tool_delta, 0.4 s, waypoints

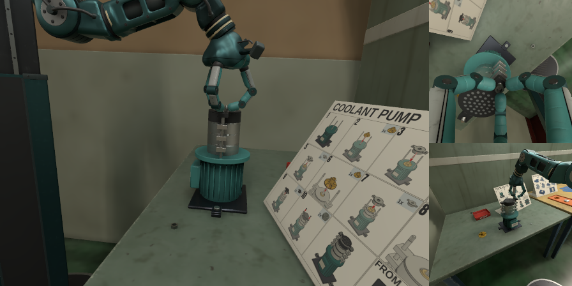R 22 54 537, 0 100 0, -100 0 -9, 18, tips 0 -18 137, 15 9 136, -15 9 136. Base. Camera 287, 1 23 97, 100 -5 0

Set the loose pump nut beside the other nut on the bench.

R500501500500500500497t500503500i498499500m502499500 B500500500
